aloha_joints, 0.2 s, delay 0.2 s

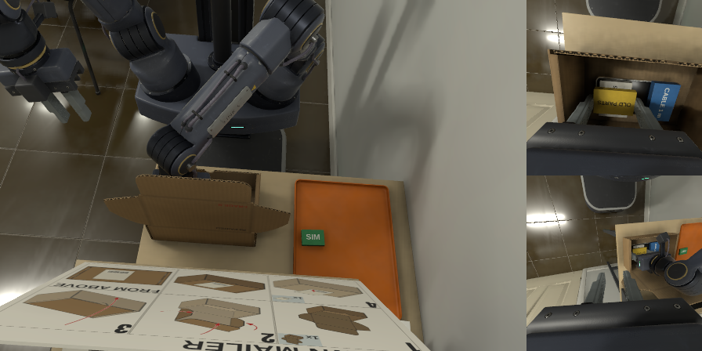R joints -11 14 2 66 -8 99 11, 451 -203 284, 5 23 -97, -1 97 23, 31. L joints -31 47 1 75 -19 70 40, 498 -27 39, 0 0 -100, 0 100 0, 68. Torso joints 362. Base. Camera 896 111 890, -50 3 -87, -5 100 6
[-0.537, 0.823, 0.018, 1.312, -0.333, 1.214, 0.702, 0.62, -0.197, 0.238, 0.033, 1.156, -0.140, 1.724, 0.196, 0.28, 0.362, 0.000, 0.000, 0.000]

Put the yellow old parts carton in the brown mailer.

[-0.536, 0.822, 0.018, 1.313, -0.334, 1.213, 0.701, 0.73, -0.197, 0.238, 0.033, 1.156, -0.140, 1.724, 0.196, 0.28, 0.362, 0.000, 0.000, 0.000]
